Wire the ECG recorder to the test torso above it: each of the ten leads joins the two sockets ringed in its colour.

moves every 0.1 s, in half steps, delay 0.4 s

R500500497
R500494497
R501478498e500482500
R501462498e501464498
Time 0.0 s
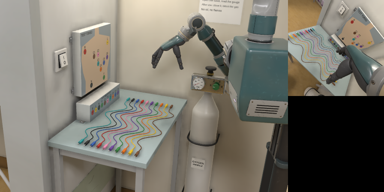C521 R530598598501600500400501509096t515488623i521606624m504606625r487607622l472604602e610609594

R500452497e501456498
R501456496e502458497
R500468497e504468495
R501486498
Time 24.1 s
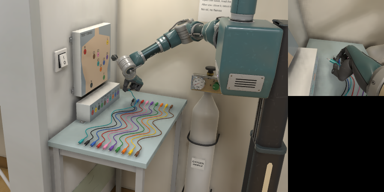C521 R488648652473593525567500574001t518534606i519556608m506545562r490543556l478542551e554564631

R482532464501476501500
R479536479500482503500
R482532490500490503500
R489522497501496501500
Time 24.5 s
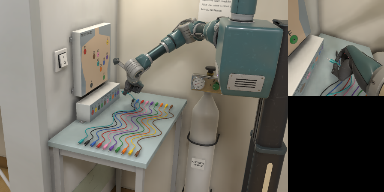C521 R486649641465592518545500589001t518534606i519556608m506545562r490543556l478542551e557564632

R493512499
R496506499500498500500
hold
hold
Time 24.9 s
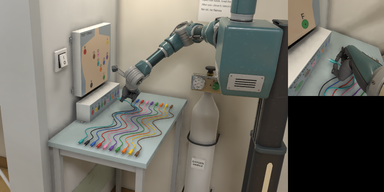C521 R482656637462592514535500594001t518534606i519556608m506545562r490543556l478542551e554567630

R501498499
hold
hold
R499498499
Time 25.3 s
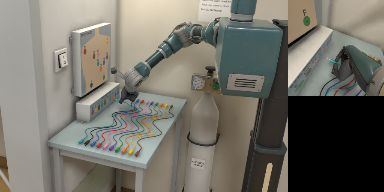C521 R481658637462592514534499594001t518534606i519556608m506545562r490543556l478542551e553568630

R491494503499500493500
R484492507496498487500
R479490510496496484500
R479490510494494486500
R482492507497496491500
R487496504
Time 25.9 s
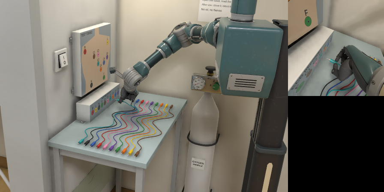C521 R480657638465593513534499594001t518534606i519556608m506545562r490543556l478542551e552568630

R493500501
R494498500
R496496499
R496494499500500500500
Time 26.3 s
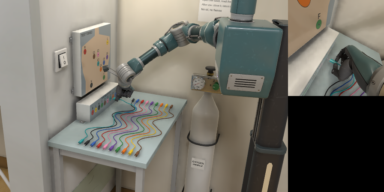C521 R475656640472596510531500595001t518534606i519556608m506545562r490543556l478542551e548567628

R496494499
R496494499e493494499
R494496500
R494498500
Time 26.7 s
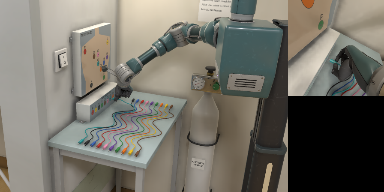C521 R475656640473596510531499595001t518534606i519556608m506545562r490543556l478542551e547567628

R493498501
R492498500
R492498500
hold
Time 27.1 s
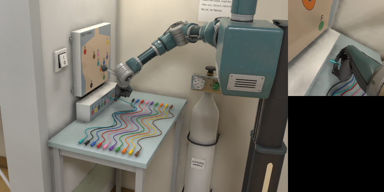C521 R474656640473596510531499595001t517535606i519556608m506545562r490543556l478542551e547566628

hold
hold
hold
hold
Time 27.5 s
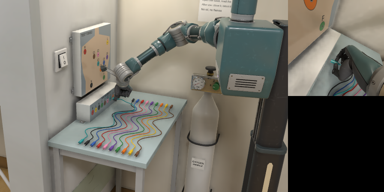C521 R474656641473596510531499595000t516535606i519556608m506545562r490543556l478542551e546567627

R492496500
R489496500t503513493i503485490
hold
hold
hold
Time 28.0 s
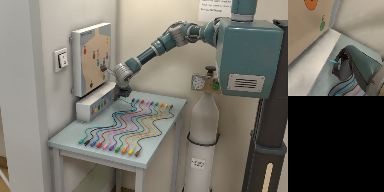C521 R474656641473596510531499595000t517535606i519556608m506545562r490543556l478542551e546567627

hold
hold
hold
R497496494501504501500
R500496494501508504500t505520488i504479484m500500501l500500501
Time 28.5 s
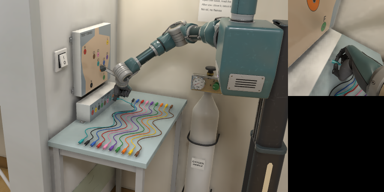C521 R473656641473596510531499595000t516535606i519556608m506545562r490543556l478542551e545567627

R499498493501508504500t506525483i506476478
R497496497501508504500t506526483i506475478
R493496499503510506500t506527482i507474478
R489496500503510506500m500500499l501500500
R487496501i507474477
R483494505
